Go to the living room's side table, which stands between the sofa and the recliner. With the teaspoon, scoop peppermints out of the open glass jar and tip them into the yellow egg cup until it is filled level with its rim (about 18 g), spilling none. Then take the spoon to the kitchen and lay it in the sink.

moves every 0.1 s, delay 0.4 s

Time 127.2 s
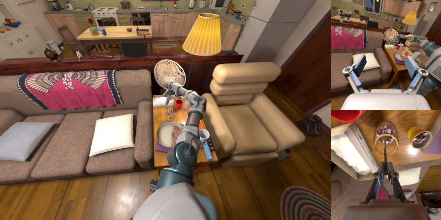C550 R498696435476597502491500400008e546624363 L376595216525507596596484476096e407651135 E428550

R486498500499500484500
R488497500499500487500
R489496499499500491500
R492493499499500495500
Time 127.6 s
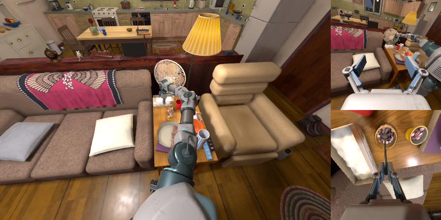C550 R491694435502600500491500400008e532620367 L376595216525507597596484476096e407651135 E428550

R494490499500500497500
R495489498
R495489498500499499500
R495491498500498498500
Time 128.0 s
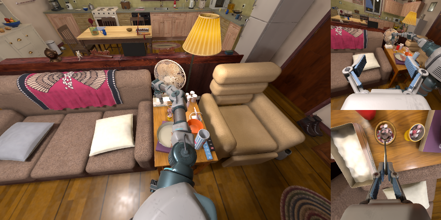C550 R486694436519598498491500400008e516618370 L377595216525507596596484476096e408651135 E428550

R495494497500498495500
R494499494500496491500
R493503492500493487500
R494506490500491484500e474511497
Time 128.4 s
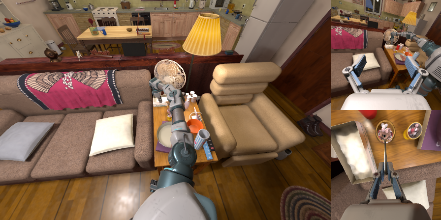C550 R483690436522598498492500400008e512618370 L377595216525507596596484476096e407651135 E428550

R495508489501491483500
R497511489501491483500
R499511489502491484500
R501511489502490483500
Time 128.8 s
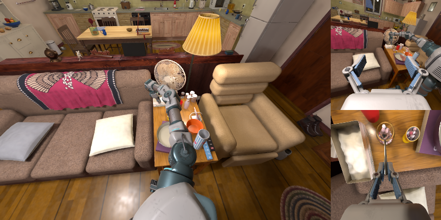C550 R480691434536593500500501400008e505618369 L377595216525507596596484476096e408651135 E428550

R502511489502490483500e484516495
R502513489503491484500
R504513491504492485500
R504509493503493488500
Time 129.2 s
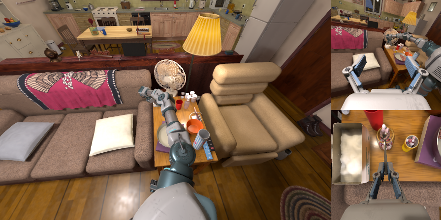C550 R479697430558581509514501401008e497622368 L377595216525507596596484476096e408651135 E428550

R503506494502495492500
hold
R501498498501500499500
hold
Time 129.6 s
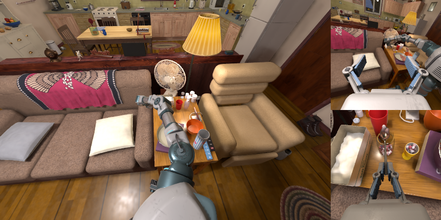C550 R480703427574564521527500404008e491628366 L377595216525507596596484476096e408651135 E428550

hold
hold
hold
R501497494
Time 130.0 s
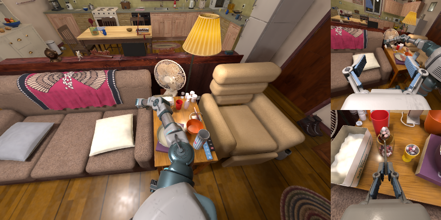C550 R480705426576560524530500405008e489630366 L377595216525507596596484476096e408651135 E428550

R500497489
R500497482500500501500
R501497477
R500497473499500501500
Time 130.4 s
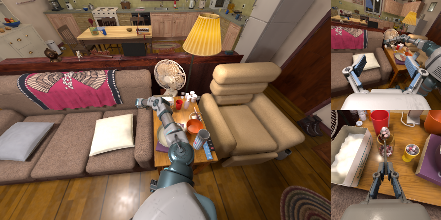C550 R480705426576560524530500405008e489630366 L377595216525507596596484476096e408651135 E428550

R500497471499500502500
R499497470499501502500
R500497471499501501500
R499497473498501503500
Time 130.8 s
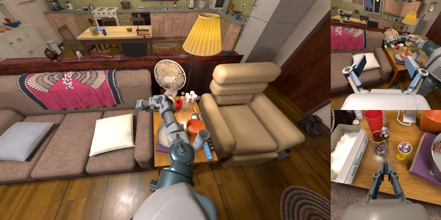C550 R480704418575561525531501405008e494626367 L377595216525507596596484476096e408651135 E428550

R499497478498501505500
R498498485497502509500
R498498492496502513500
R499497498495502516500
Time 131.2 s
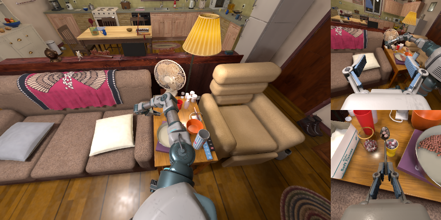C550 R479704406573563524531500405008e501624369 L377595216525507596596484476096e408651135 E428550

R500495501495502518500
R501492502495503518500
R502489502495503517500
R503486502495503517500
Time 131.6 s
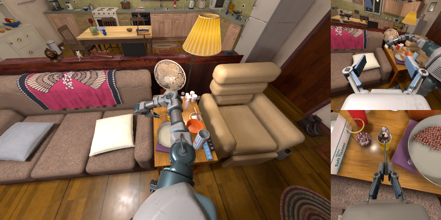C550 R478704400563575519529500404008e509622370 L377595216525507596596484476096e408651135 E428550

R505485502496503517500
R505486502497503516500
R506487503497502515500
R506487503497502514500
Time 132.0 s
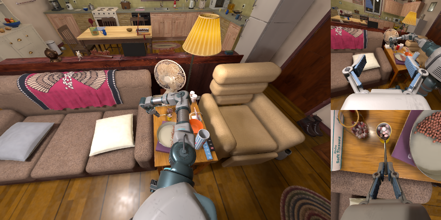C550 R478701402541591511525500403008e523620369 L377595216525507596596484476096e408651135 E428550

R506488502497502514500e524507490
R507488502497502513500e524508490
R508489502497503513500
R509489502497503513500
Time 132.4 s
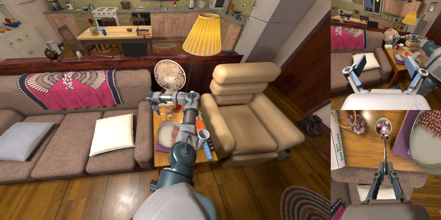C550 R480695403518598505521501402008e538620366 L376595216525507596596484476096e407651135 E428550

R509489502498502514500
R510489502498502514500
R511489502498502514500
R511490502498503514500
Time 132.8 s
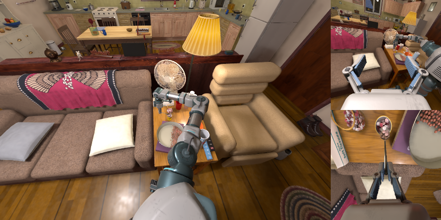C550 R483691405499600500517500401008e549623362 L376595216525507596596484476096e407651135 E428550

R511491502498503514500
R513490502498502514500
R515490501498502515500
R515490501498502516500e516519482
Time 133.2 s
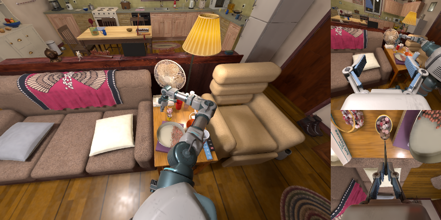C550 R487687406477597497514500401008e559627356 L376595216525507596596484476096e407651135 E428550

R515490501499502516500
R513490501499501513500
R510490500499500509500
R506492500499500505500
